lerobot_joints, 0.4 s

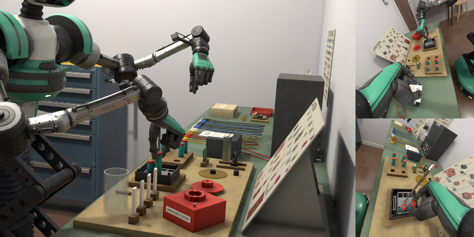R joints 50 39 -43 103 77 -74 -12, 481 -74 109, -18 10 -98, 51 86 -1, 6, tips 16 32 124, 16 60 125, 7 45 63, -10 42 56, -22 42 51. L joints 48 60 -10 86 99 -103 -44, 472 377 234, -15 -8 -99, -46 89 0, 15, tips 15 -26 124, 15 -67 125, 6 -44 75, -10 -40 66, -21 -39 60. Torso joints 223. Base. Camera 800 -1215 438, -23 95 -19, 97 24 4
{"right_j1.pos": 50.2, "right_j2.pos": 39.4, "right_j3.pos": -42.5, "right_j4.pos": 103.3, "right_j5.pos": 76.7, "right_j6.pos": -74.4, "right_j7.pos": -11.9, "right_grip.pos": 6, "right_thumb_x.pos": 15.5, "right_thumb_y.pos": 31.7, "right_thumb_z.pos": 124.2, "right_index_x.pos": 15.9, "right_index_y.pos": 59.5, "right_index_z.pos": 125.2, "right_middle_x.pos": 6.7, "right_middle_y.pos": 44.9, "right_middle_z.pos": 62.8, "right_ring_x.pos": -9.7, "right_ring_y.pos": 42.2, "right_ring_z.pos": 56.0, "right_little_x.pos": -21.9, "right_little_y.pos": 41.7, "right_little_z.pos": 50.9, "left_j1.pos": 47.7, "left_j2.pos": 60.4, "left_j3.pos": -10.3, "left_j4.pos": 85.6, "left_j5.pos": 98.8, "left_j6.pos": -102.7, "left_j7.pos": -44.2, "left_grip.pos": 16, "left_thumb_x.pos": 15.1, "left_thumb_y.pos": -25.6, "left_thumb_z.pos": 124.3, "left_index_x.pos": 15.0, "left_index_y.pos": -67.2, "left_index_z.pos": 125.0, "left_middle_x.pos": 6.3, "left_middle_y.pos": -44.0, "left_middle_z.pos": 74.8, "left_ring_x.pos": -10.0, "left_ring_y.pos": -40.3, "left_ring_z.pos": 66.3, "left_little_x.pos": -21.1, "left_little_y.pos": -39.4, "left_little_z.pos": 59.7, "t1.pos": 222.7, "forward.pos": 0.0, "left.pos": 0.0, "turn_left.pos": 0.0}

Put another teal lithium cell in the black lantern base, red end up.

{"right_j1.pos": 48.1, "right_j2.pos": 39.1, "right_j3.pos": -43.3, "right_j4.pos": 102.0, "right_j5.pos": 75.5, "right_j6.pos": -72.1, "right_j7.pos": -13.8, "right_grip.pos": 0, "right_thumb_x.pos": 16.4, "right_thumb_y.pos": 43.0, "right_thumb_z.pos": 121.1, "right_index_x.pos": 17.7, "right_index_y.pos": 49.3, "right_index_z.pos": 121.6, "right_middle_x.pos": 6.6, "right_middle_y.pos": 44.6, "right_middle_z.pos": 63.2, "right_ring_x.pos": -10.2, "right_ring_y.pos": 41.7, "right_ring_z.pos": 56.4, "right_little_x.pos": -21.6, "right_little_y.pos": 41.7, "right_little_z.pos": 50.8, "left_j1.pos": 47.7, "left_j2.pos": 60.4, "left_j3.pos": -10.2, "left_j4.pos": 85.7, "left_j5.pos": 98.8, "left_j6.pos": -102.7, "left_j7.pos": -44.2, "left_grip.pos": 16, "left_thumb_x.pos": 14.4, "left_thumb_y.pos": -25.3, "left_thumb_z.pos": 124.0, "left_index_x.pos": 14.8, "left_index_y.pos": -67.6, "left_index_z.pos": 125.0, "left_middle_x.pos": 6.3, "left_middle_y.pos": -44.0, "left_middle_z.pos": 74.8, "left_ring_x.pos": -10.1, "left_ring_y.pos": -40.3, "left_ring_z.pos": 66.4, "left_little_x.pos": -20.7, "left_little_y.pos": -39.3, "left_little_z.pos": 59.0, "t1.pos": 222.7, "forward.pos": 0.2, "left.pos": 0.2, "turn_left.pos": 0.0}
